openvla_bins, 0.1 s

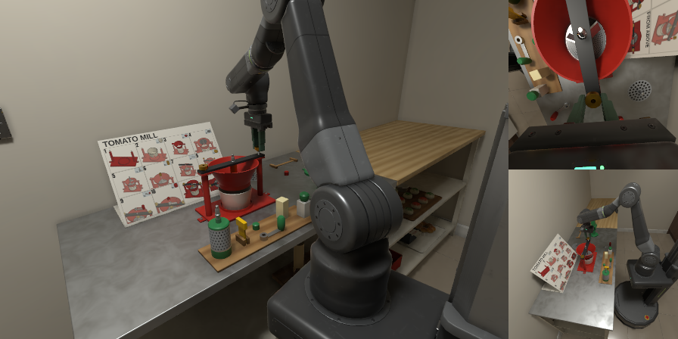R 16 -82 965, 4 93 36, -54 -28 79, 28. Base. Camera 475, -4 -93 -36

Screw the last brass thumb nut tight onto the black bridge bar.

128 130 128 128 128 128 0 128 128 128
